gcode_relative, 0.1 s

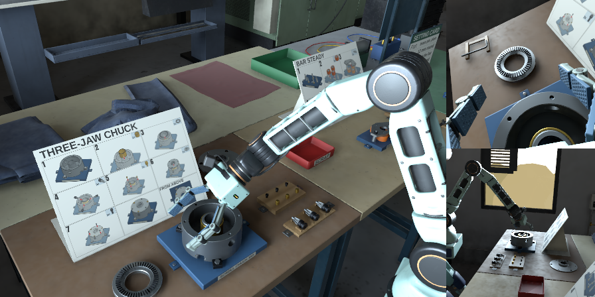R 555 199 117, 34 71 -61, 90 -44 -1, 118. Camera 68 691 805, 50 -67 -55, -79 -61 3

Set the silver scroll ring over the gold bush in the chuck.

G91 G1 X5.6 Y22.5 Z-9.9 A-0.9 B0.4 C-1.8 S119.3
